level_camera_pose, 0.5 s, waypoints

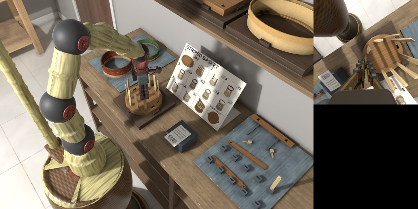R -96 1050 939, 0 100 -2, -16 2 99, 4. Base. Camera 1223, -2 77 64, 100 3 0
R476762485500600498484502599004 B500500500

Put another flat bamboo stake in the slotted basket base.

R476762485501600498484502599022
